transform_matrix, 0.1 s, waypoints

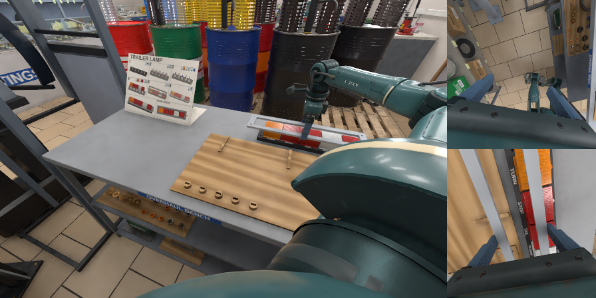R 324 -651 103, -1 -1 -100, 49 -87 0, 99. L 401 360 356, 0 -1 -100, 0 -100 1, 110. Base. Head -40 40. Camera 94 -55 476, 58 -49 -65, -64 -77 0
right matrix: 0.873 0.488 -0.006 0.324 0.488 -0.873 -0.007 -0.651 -0.009 0.004 -1.000 0.103; gripper: 0.099
left matrix: 1.000 -0.003 0.000 0.401 -0.003 -1.000 -0.014 0.360 0.000 0.014 -1.000 0.356; gripper: 0.110
base: 0.000 0.000 0.000
head: -0.700 0.702

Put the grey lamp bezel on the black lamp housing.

right matrix: 0.877 0.480 -0.008 0.311 0.479 -0.878 -0.010 -0.671 -0.011 0.005 -1.000 0.101; gripper: 0.089
left matrix: 1.000 -0.001 -0.001 0.400 -0.001 -1.000 -0.001 0.361 -0.001 0.001 -1.000 0.356
head: -0.687 0.699
